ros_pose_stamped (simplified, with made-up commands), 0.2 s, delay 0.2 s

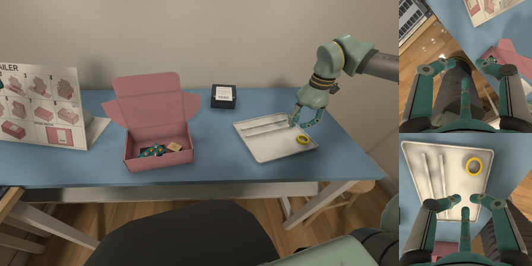R 439 -484 107, 0 0 -100, -92 40 1, 21, tips 0 -19 147, 16 9 147, -16 9 147. L 460 296 345, 17 0 -99, 92 -35 16, 44, tips 0 30 147, 25 -15 147, -26 -15 147. Base. Head -15 46. Camera 102 -22 511, 67 -18 -72, -26 -97 0
right_pose: {position: {x: 0.4395, y: -0.4839, z: 0.1069}, orientation: {x: 0.547, y: -0.837, z: -0.003, w: 0.001}}
right_gripper: {position: 0.0212}
right_thumb: {thumb_x: 0.0000, thumb_y: -0.0185, thumb_z: 0.1469}
right_index: {index_x: 0.0163, index_y: 0.0089, index_z: 0.1468}
right_middle: {middle_x: -0.0163, middle_y: 0.0092, middle_z: 0.1466}
left_pose: {position: {x: 0.4596, y: 0.2964, z: 0.3446}, orientation: {x: 0.817, y: 0.570, z: 0.071, w: 0.049}}
left_gripper: {position: 0.0437}
left_thumb: {thumb_x: 0.0000, thumb_y: 0.0299, thumb_z: 0.1467}
left_index: {index_x: 0.0255, index_y: -0.0150, index_z: 0.1468}
left_middle: {middle_x: -0.0260, middle_y: -0.0152, middle_z: 0.1465}
base: {forward: 0.0000, left: 0.0000, turn_left: 0.000}
head: {pan: -0.265, tilt: 0.798}

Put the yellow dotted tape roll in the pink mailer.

right_pose: {position: {x: 0.4364, y: -0.5269, z: 0.0815}, orientation: {x: 0.529, y: -0.848, z: 0.002, w: 0.001}}
right_gripper: {position: 0.0206}
right_thumb: {thumb_x: 0.0000, thumb_y: -0.0184, thumb_z: 0.1469}
right_index: {index_x: 0.0158, index_y: 0.0093, index_z: 0.1472}
right_middle: {middle_x: -0.0161, middle_y: 0.0098, middle_z: 0.1469}
left_pose: {position: {x: 0.4597, y: 0.2961, z: 0.3445}, orientation: {x: 0.817, y: 0.570, z: 0.071, w: 0.049}}
left_gripper: {position: 0.0441}
left_index: {index_x: 0.0262, index_y: -0.0152, index_z: 0.1468}
left_middle: {middle_x: -0.0266, middle_y: -0.0151, middle_z: 0.1468}
